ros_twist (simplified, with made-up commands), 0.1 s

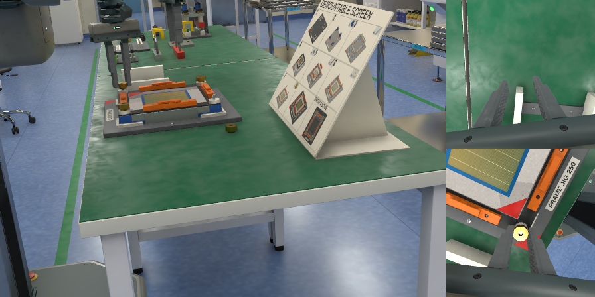R 284 114 71, 0 0 -100, -96 -28 0, 25. L 478 455 130, 0 -1 -100, 24 -97 1, 46. Base. Camera 299 -1424 385, 15 93 -33, 98 -19 -7

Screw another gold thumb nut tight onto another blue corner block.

right_twist: {linear: {x: 0.000, y: 0.005, z: -0.001}, angular: {x: 0.00, y: 0.00, z: 0.00}}
right_gripper: {position: 0.000}
left_twist: {linear: {x: 0.000, y: 0.000, z: 0.000}, angular: {x: 0.00, y: 0.00, z: 0.00}}
left_gripper: {position: 0.046}
cmd_vel: {linear: {x: 0.000, y: 0.000}, angular: {z: 0.00}}
